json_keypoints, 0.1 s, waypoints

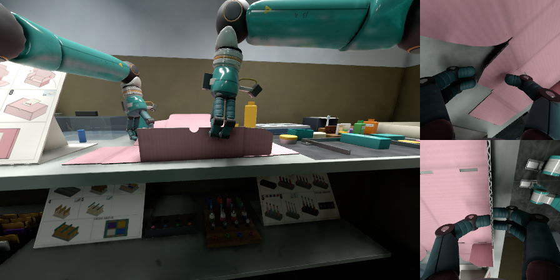R 499 -13 51, -1 15 -99, -99 -15 -1, 0, tips 0 -6 125, 12 10 129, -12 10 128. L 661 230 15, -16 -23 -96, -55 -79 28, 46, tips 0 32 130, 12 -30 130, -12 -31 131. Base. Head 0 12. Camera 182 0 112, 98 0 -20, 0 -100 0
{"right": {"points": [500.0, -30.8, 169.7, 509.0, -11.7, 51.1, 489.2, -14.6, 50.9], "thumb": [0.0, -5.8, 125.3], "index": [11.5, 9.9, 128.8], "middle": [-11.5, 10.0, 128.3]}, "left": {"points": [681.1, 257.4, 129.8, 643.1, 204.3, 23.8, 679.5, 256.1, 5.4], "thumb": [0.0, 32.5, 129.8], "index": [11.5, -30.5, 130.3], "middle": [-11.5, -30.7, 130.6]}, "base": [0.0, 0.0, 0.000], "head": [0.000, 0.205]}

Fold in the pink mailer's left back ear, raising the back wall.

{"right": {"points": [499.9, -31.0, 163.5, 508.5, -12.4, 44.9, 488.7, -15.4, 44.7], "thumb": [0.0, 4.1, 119.3], "index": [11.5, 0.0, 124.4], "middle": [-11.5, 1.9, 125.2]}, "left": {"points": [679.3, 238.1, 132.1, 651.5, 174.0, 29.0, 677.9, 232.1, 7.7], "thumb": [0.0, 32.4, 129.8], "index": [11.5, -30.7, 130.4], "middle": [-11.5, -30.9, 130.6]}, "base": [0.1, -0.1, -0.001], "head": [0.003, 0.205]}
